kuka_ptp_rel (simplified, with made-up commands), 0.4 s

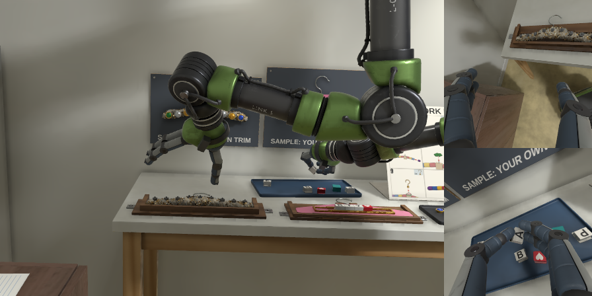R joints -17 -18 89 66 15 61, 507 -215 83, 70 -49 -52, -68 -68 -28, 9, tips 0 -14 145, 12 10 145, -12 15 147. L joints 39 -14 118 36 -112 15, 415 338 169, 65 -2 -76, -45 -82 -36, 126, tips 0 75 145, 12 -74 147, -12 -74 147. Torso joints 773. Base. Camera -402 922 422, 75 -63 -20, -64 -77 4

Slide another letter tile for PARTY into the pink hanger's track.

R: PTP_REL {A1 -18.36, A2 3.93, A3 0.48, A4 24.83, A5 31.60, A6 -12.63}
R: GRIP(0.0)
